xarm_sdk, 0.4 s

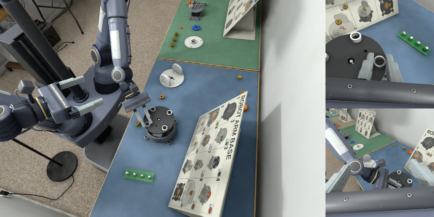R 332 -126 379, 37 88 -28, 92 -39 -1, 110. L 439 -45 118, 67 -46 -58, -57 -82 0, 22. Base. Camera 728 -330 813, -31 45 -84, 89 45 -9
right.set_servo_cartesian([331.9, -126.5, 379.3, -178.0, -73.5, 65.0])
right.set_gripper_position(850)
left.set_servo_cartesian([438.7, -44.6, 117.5, 180.0, -54.8, -34.4])
left.set_gripper_position(168)
base.move(0.0, 0.0, 0.0)

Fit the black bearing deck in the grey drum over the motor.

right.set_servo_cartesian([332.1, -126.6, 379.3, -178.2, -73.5, 65.2])
left.set_servo_cartesian([438.7, -44.3, 101.7, 180.0, -54.9, -34.5])
left.set_gripper_position(0)
